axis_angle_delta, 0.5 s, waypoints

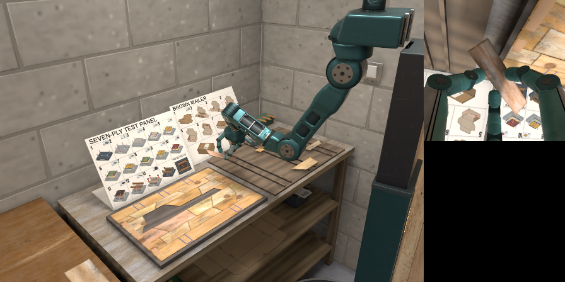R 556 -45 117, 41 1 -91, 38 91 18, 31, tips 0 -23 152, 22 13 153, -21 12 152. Base. Camera -203 1150 867, 51 -74 -44, -83 -56 -3

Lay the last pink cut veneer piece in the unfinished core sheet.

position: 7.4 6.2 1.4; rotation: 0.54 -0.31 -0.78 36.2; gripper: 2.9; thumb: 0.0 0.0 0.0; index: -0.2 -0.1 -0.1; middle: 0.1 0.0 0.0
base: 0.0 0.0 0.0
